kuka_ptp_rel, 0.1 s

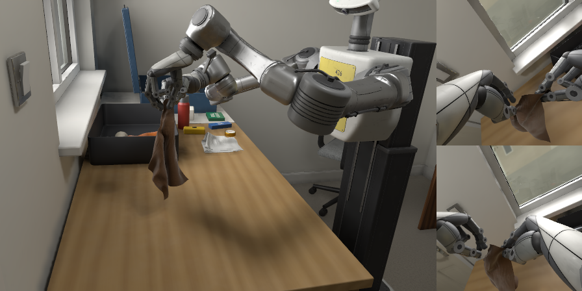R joints 59 34 -53 117 18 -67 131, 680 62 283, 30 83 -46, 94 -34 0, 0, tips 18 45 134, 27 54 136, 7 51 134, -11 47 60. L joints 79 52 -52 108 63 -90 63, 700 141 305, 0 0 -100, -100 10 0, 6, tips 17 -40 134, 26 -63 135, 7 -63 135, -11 -43 68. Torso joints 643. Base. Camera 791 1065 551, -24 -90 -36, -97 23 5

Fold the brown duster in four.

R: GRIP(0.2)
L: PTP_REL {A1 0.01, A2 0.10, A3 0.07, A4 -0.02, A5 0.09, A6 0.00, A7 -0.10}
L: GRIP(13.3)
L: SET_thumb({thumb_x 0.3, thumb_y -3.2, thumb_z 0.1})
L: SET_index({index_x 0.0, index_y 2.6, index_z 0.2})
L: SET_middle({middle_x 0.2, middle_y 1.9, middle_z 0.1})
